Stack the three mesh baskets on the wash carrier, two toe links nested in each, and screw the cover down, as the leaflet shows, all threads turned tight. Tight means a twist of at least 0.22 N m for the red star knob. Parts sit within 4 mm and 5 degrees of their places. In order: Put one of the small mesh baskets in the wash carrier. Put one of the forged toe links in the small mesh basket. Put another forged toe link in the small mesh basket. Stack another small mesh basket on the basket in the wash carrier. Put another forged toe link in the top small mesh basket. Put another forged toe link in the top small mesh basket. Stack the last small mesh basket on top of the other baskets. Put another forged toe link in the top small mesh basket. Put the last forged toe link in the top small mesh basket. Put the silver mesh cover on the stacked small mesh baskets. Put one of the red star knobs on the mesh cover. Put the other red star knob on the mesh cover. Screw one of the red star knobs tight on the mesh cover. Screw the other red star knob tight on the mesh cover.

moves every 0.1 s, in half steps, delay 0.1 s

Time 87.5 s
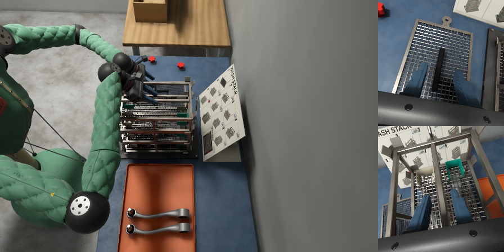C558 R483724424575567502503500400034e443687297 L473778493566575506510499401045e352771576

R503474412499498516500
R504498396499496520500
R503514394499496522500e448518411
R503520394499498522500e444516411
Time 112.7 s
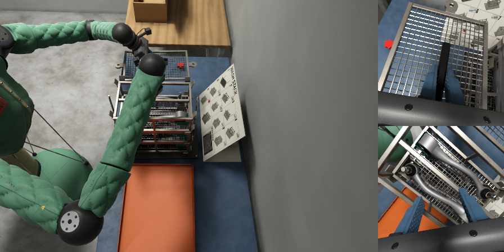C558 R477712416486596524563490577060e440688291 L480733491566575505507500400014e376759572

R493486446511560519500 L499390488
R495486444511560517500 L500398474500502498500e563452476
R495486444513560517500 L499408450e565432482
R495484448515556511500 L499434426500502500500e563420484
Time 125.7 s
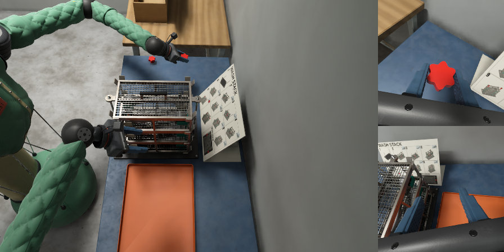C558 R478699359574562526533500406060e387693233 L516756519572562531540500408041e380730582

L508420431500496500500
L508420431500496500500
L508418431500496500500
L508420431500496500500
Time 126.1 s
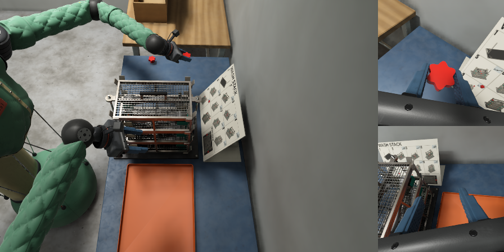C558 R478699359574562526533500406060e387693233 L518741506571562533543500410041e390727576

L508422429500496500500
L509426425500496500500e569470442
L509430423500496500500
L509438417500496498500
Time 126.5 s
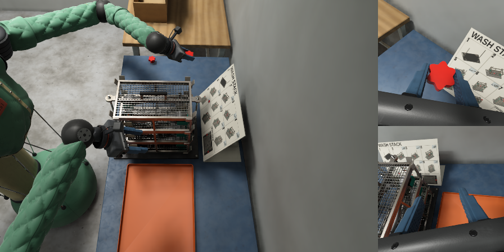C558 R478699359574562526533500406060e387693233 L520725490570562535545500411041e403721565

L510446409500496498500e568444430
L510458405500496500500e564414432
L510462403500496500500e558408432
L510480401500496500500e555430424
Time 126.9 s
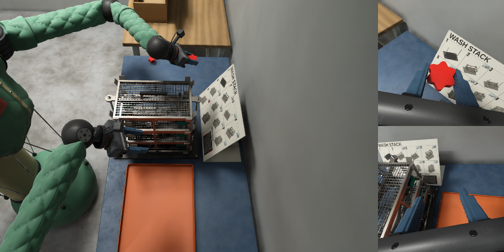C558 R479699359574562526533500406060e387692233 L523714471569561538548500412041e417708552

L512486399500496500500e553432417
L512492399498496500500e551444411
L512496399498496500500e546446407
L512498403e544464405
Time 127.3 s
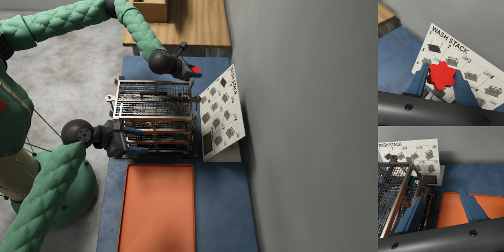C558 R478699359574562526533500406060e387693233 L526711449568561540551500414041e427693536

L509498415500498500500e537490416
L504508436e530506430
L503512458e519498451
L501506484e510494471
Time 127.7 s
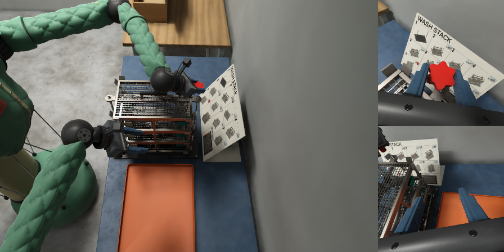C558 R478699359574561526533500406060e387692233 L529712430567561542553500415041e434687520

Le505500486
hold
hold
hold
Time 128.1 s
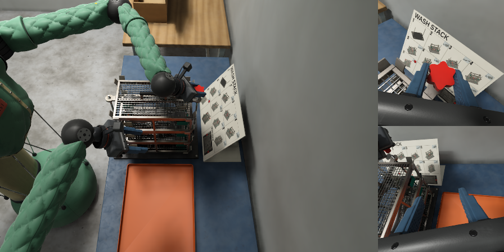C558 R478699359574561526533500406060e387692233 L529713428567561542553500415041e435685518

L498498500500498500500
L498500500
L496506500
L494512502
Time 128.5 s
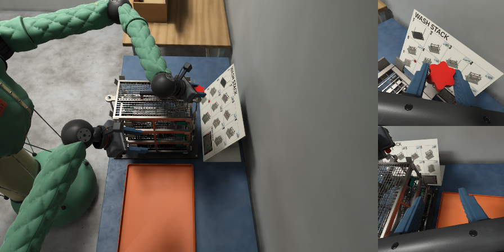C558 R478699359574561526533500406060e387692233 L530714427567561542553500415041e435686517

L496514502
L496514502
L498512500
L498512502
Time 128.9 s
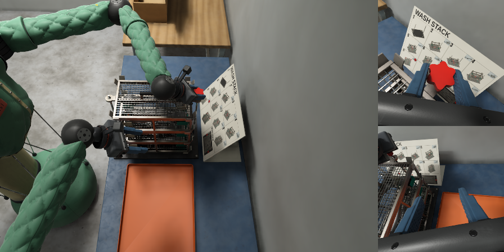C558 R478699359574561526533500406060e387692233 L529717428567561542553500415041e435688518

L498514500
L498510500
L498502500
hold
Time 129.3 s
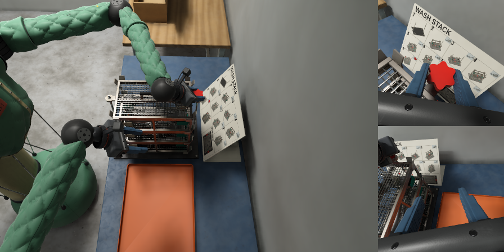C558 R478699359574561526533500406060e387692233 L529720428567561543554500416041e436689518

hold
L498502500498502500513
hold
hold
hold
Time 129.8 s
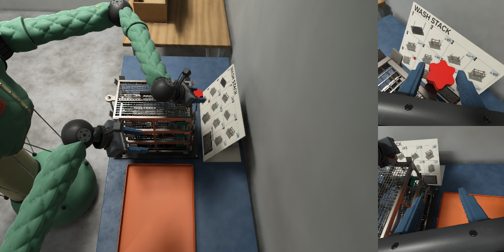C558 R478699359574562526533500406060e387693233 L529721427567562542553500415054e435690518

L496482502
L496458502
L493436512498500500506
L484426531498500504500
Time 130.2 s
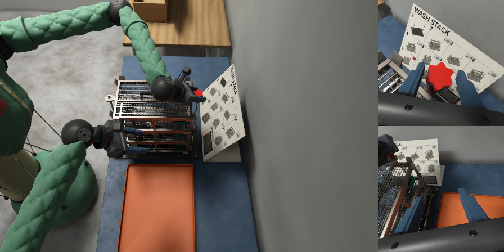C558 R478699359574561526533500406060e387692233 L529717427567562541553500415054e435688518

L473444556496500508500
L463476580493502510500
L456510593491504513500e463518582
L454522597491502515500e459522583
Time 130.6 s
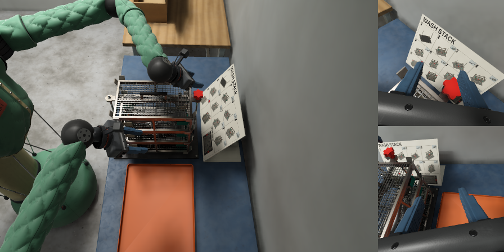C558 R478699359574561526533500406060e388692233 L524707438564566539552500415060e430684529

L454524595491502515500e457526579
L454526593491502515500e453530579
L454530591493502514500e451532575
L454536593493502516500e446528573
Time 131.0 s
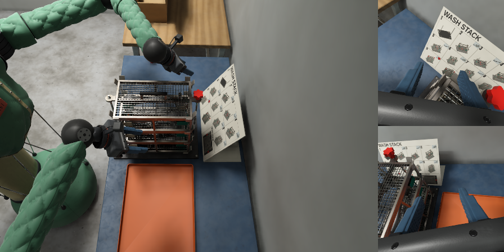C558 R478699359574561526533500406060e387693233 L513713461557576532550499414060e416690553

L456542591491502517500
L457550589491504515500
L457556585493504514500
L461558579493502514500
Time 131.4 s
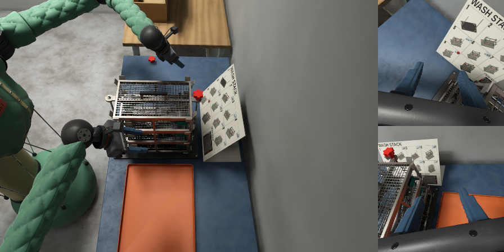C558 R478699359574561526533500406060e387693233 L505722478549583527549499413060e405694565

L461562579493502516500
L461562577493502516500
L459562579493502514500e441526546
L459562579493502514500e442520542
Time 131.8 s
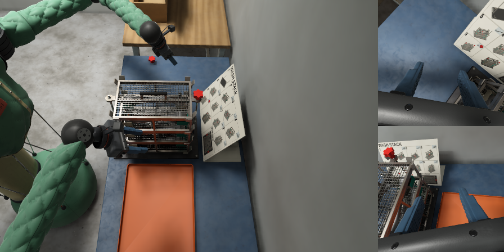C558 R478699359574561526533500406060e387693233 L497735495540589522547500412060e392701578

L459562579493502514500
L461564579493502514500
L461560579493504514500
L459560577491504515500
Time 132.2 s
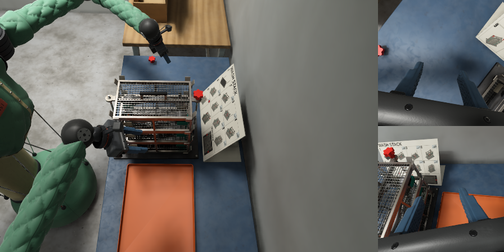C558 R478699359574561526533500406060e387693233 L488749512531594516545500411060e377705587

L459560577491502515500
L459562579493502514500e453512521
L461562577493502514500e455510519
L461560577493502514500e459508517
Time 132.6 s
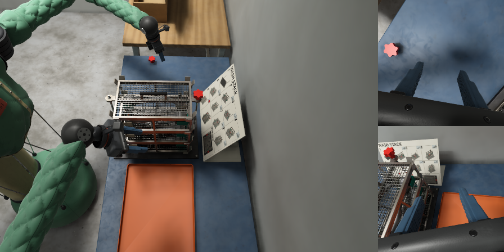C558 R478699359574561526533500406060e387692233 L479765530519598509543500410060e360709595

L459562577493504514500
L459560579493504516500
L460556573493502514500
L462556570495502512500
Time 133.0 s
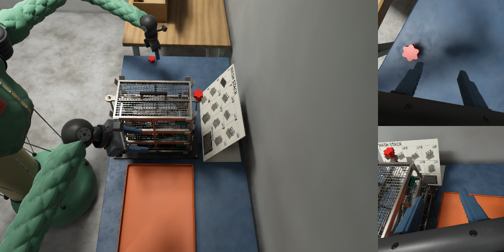C558 R478699359574561526533500406060e387693233 L471777545509599504541499409060e352710598

L468546558497502510500
L475532544497502508500
L486518527498500506500
L493506510
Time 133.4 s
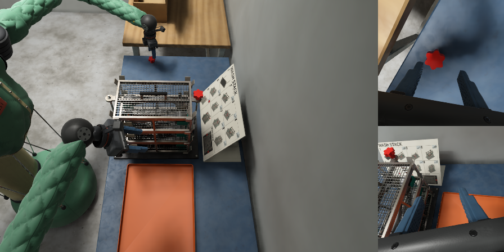C558 R478699359574562526533500406060e387693233 L464789559501600499540499408060e345712600

L498498500500500500500
hold
hold
L496516498
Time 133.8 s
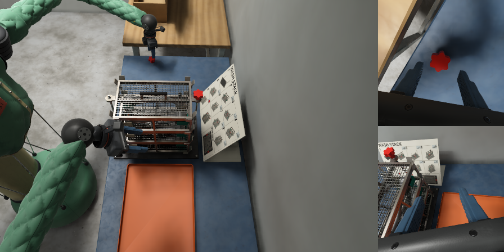C558 R478699359574562526533500406060e387693233 L464789560500600499540499408060e345712600

L496536500502500500500
L496542500
L496538498
L498534498
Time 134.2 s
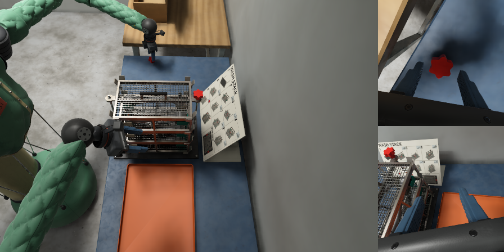C558 R478699359574562526533500406060e387693233 L463797560500600500540500408060e346714600

L498528498
L498514498
L498504498
hold
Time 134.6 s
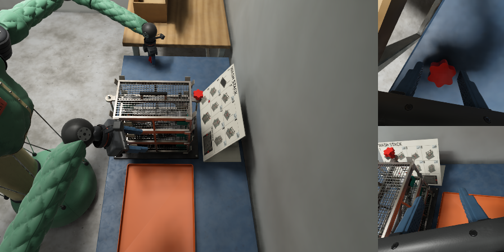C558 R478699359574562526533500406060e387693233 L463802560500600500540500408060e346716600

L500496498500500500460
L500496498500500500460
L498496498500500500460
L498496498500500500490
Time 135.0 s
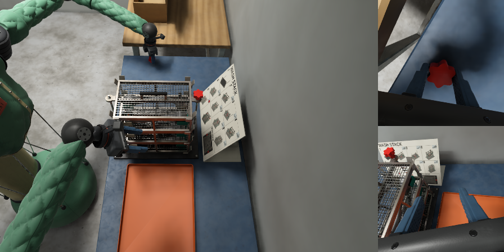C558 R478699359574562526533500406060e387693233 L463802560500600500540500408041e347716599

L498496498500500500490
L498496498500500500490
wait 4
R502498508498490500500 L498470496e512492497
R509498517494478502500 L497442490e508482500
R514500525490468505500 L494420474502496500500
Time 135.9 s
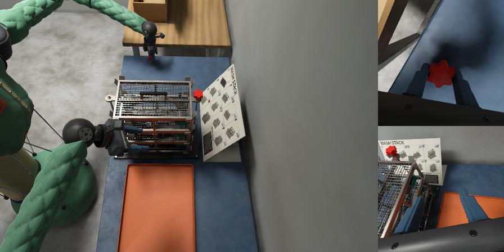C558 R479699361573562529538499407060e387693233 L463799560500600500540500408040e346715600

R516502531488460505500 L489412457502492500500
R518502533488456505500 L484414439500488500500
R518500537488454505500 L481420423498484500500
R516500535488454505500e542496529 L481428417500484502500
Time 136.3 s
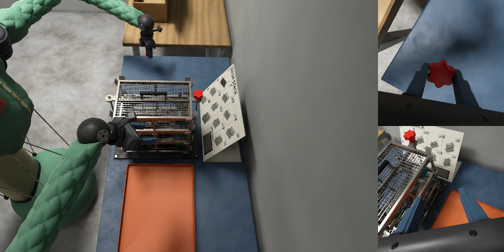C558 R483700368559568543564493423060e392693236 L461781549501600500546500411040e346711600

R516500537488452505500e546494533 L481426413500484502500
R518500533488454505500 L481426413500484500500
R516500533486454505500 L479428413498484500500
R516500533486454505500 L479428413498484500500e543488485
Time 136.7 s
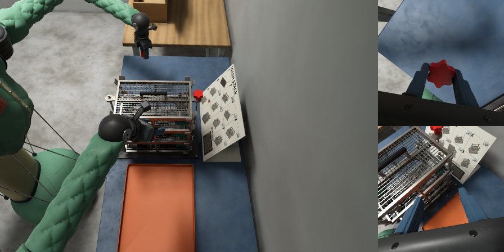C558 R488700377536576554589490455060e403691244 L457764528500600500558500419040e351708599

R516500533486456505500 L481430417500484500500e549484483
R516500533486454505500 L481426413500484500500e557484478
R516502531486452505500 L479426413500484502500e561488476
R516500529488454505500 L479428415498484502500e561486474
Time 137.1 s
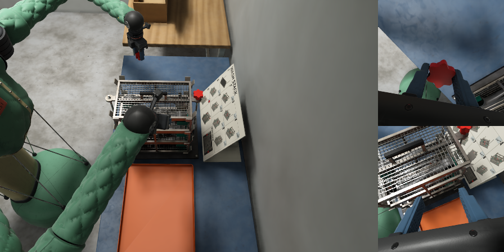C558 R491701384517582555598490484060e412691251 L453751512500600500567500425040e357705597

R516500531488456505500 L479428415500484500500e561486474
R516498529486456505500 L481426415500484500500e566480470
R516502529486454505500 L479428413500484500500
R518498529486454505500 L481426413498484500500
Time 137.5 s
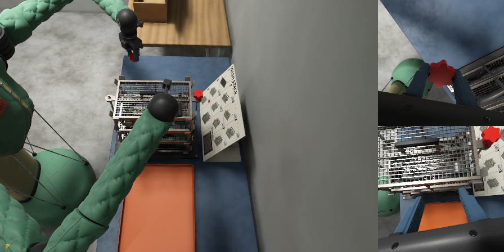C558 R495702390495587549598495519060e424690264 L449736494500600500575500434040e369701592

R518500529486454503500 L481430415498484500500
R522500533490448495500 L479430415500484500500
R526500534491444487500e547490581 L479430413500484500500
R530498536493440482500e543488581 L476436407500484500500
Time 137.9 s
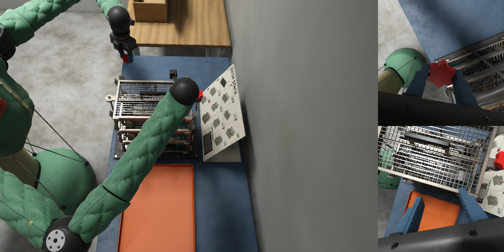C558 R501702398480591537584497555060e435689280 L445721476501600500583500444040e383695584

R530498536495440480500e543490585 L476448401500482500500
R532502538495440480500e539494584 L475464393500482500500e576466433
R532502538495440480500 L475478391498484500500e566444432
R532500536495442480500 L475488393498484500500e562448430
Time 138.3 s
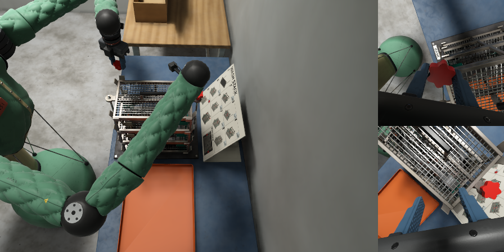C558 R508703406479595523551490586060e443685296 L441712455501600501589500455040e398686571

R532498538495440480500 L473494391500484500500e569468420
R534498538495440480500e521464577 L474500395500484500500e567484420
R535500540495440480500e517458573 L476502403498486500500
R535496540495440480500 L481506425498490500500
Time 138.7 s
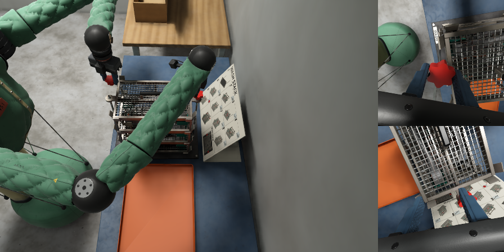C558 R516704414484598511507490599060e447680310 L436712432500600501594500466040e412676556

R535498540495442480500 L487510451498494500500
R535500540495444480500 L493508476500496500500
R530498536495450482500 L496502494
R522496527495460486500
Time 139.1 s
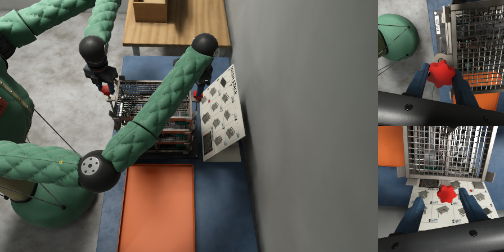C558 R524704423495600503463496593060e450675323 L434714423500600501596500470040e418674546

R515496517497472490500
R506498508500484494500
hold
hold
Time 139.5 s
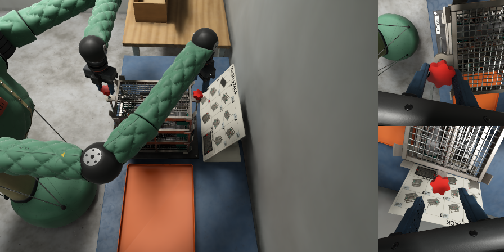C558 R527704427500600500447500585060e450674328 L434714423500600500596500470040e419674546

hold
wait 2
R498496496
hold
hold
